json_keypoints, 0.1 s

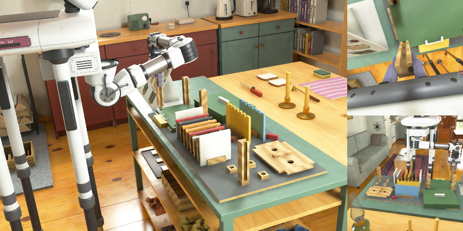R 513 438 180, 0 0 -100, 13 -99 0, 29. Base. Camera 236 -1453 807, 16 91 -39, 98 -21 -7
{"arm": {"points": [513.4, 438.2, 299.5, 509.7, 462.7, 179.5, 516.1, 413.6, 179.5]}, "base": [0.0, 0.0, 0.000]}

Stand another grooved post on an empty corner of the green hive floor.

{"arm": {"points": [513.6, 438.0, 294.0, 510.7, 457.1, 174.0, 515.7, 418.8, 174.0]}, "base": [-0.1, -0.1, 0.000]}
